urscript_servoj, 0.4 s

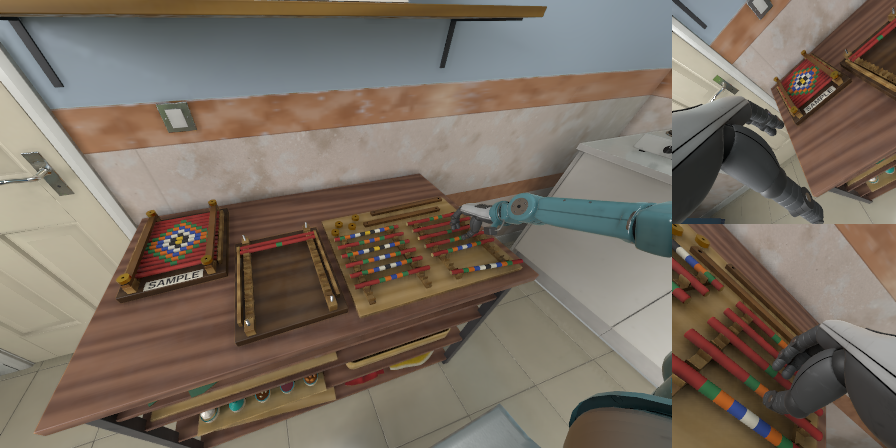R joints 85 79 -108 70 116 -16 -22, 511 -604 866, 14 -1 -99, 99 -8 14, 26, tips 15 26 124, 24 67 125, 6 68 125. L joints 127 93 -94 142 81 -83 50, 367 336 1105, 0 0 -100, -100 0 0, 96, tips 15 12 123, 21 -106 124, 4 -106 125. Torso joints 306. Base. Head -22 41. Camera 147 -31 1370, 70 -28 -65, -37 -93 0
servoj([1.4765, 1.3807, -1.8886, 1.2155, 2.0314, -0.2864, -0.3771]) # right
rq_move(185) # right
set_thumb([0.015, 0.026, 0.124]) # right
set_index([0.024, 0.067, 0.125]) # right
set_middle([0.006, 0.068, 0.125]) # right
servoj([2.2176, 1.6174, -1.6402, 2.4743, 1.4205, -1.4460, 0.8658]) # left
rq_move(0) # left
set_thumb([0.015, 0.012, 0.123]) # left
set_index([0.021, -0.106, 0.124]) # left
set_middle([0.004, -0.106, 0.125]) # left
set_torso([0.306])
set_base([0.000, 0.000, 0.0000])
set_head([-0.3786, 0.7126])

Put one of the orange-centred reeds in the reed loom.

servoj([1.4148, 1.3258, -1.9138, 1.1481, 2.2648, -0.2273, -0.5804]) # right
rq_move(218) # right
set_thumb([0.015, 0.033, 0.124]) # right
set_index([0.024, 0.060, 0.125]) # right
set_middle([0.006, 0.060, 0.125]) # right
servoj([2.2188, 1.6185, -1.6389, 2.4751, 1.4220, -1.4472, 0.8655]) # left
set_head([-0.3769, 0.7124])
